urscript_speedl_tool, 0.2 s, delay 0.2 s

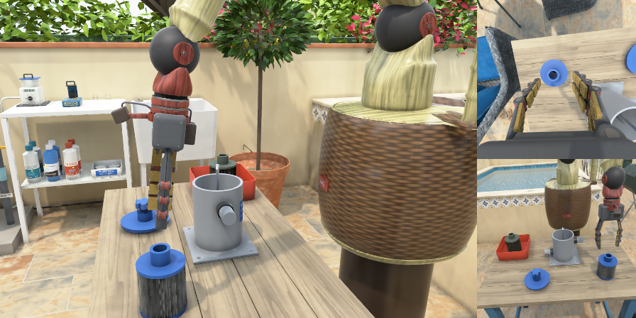R -140 290 622, -13 99 -6, -23 3 97, 72. Camera 1291, 0 30 95, 100 0 0

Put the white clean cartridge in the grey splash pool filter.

speedl(in_tool([-0.008, 0.002, 0.031, -0.03, -0.10, -0.01]), a=5)
rq_move(115)
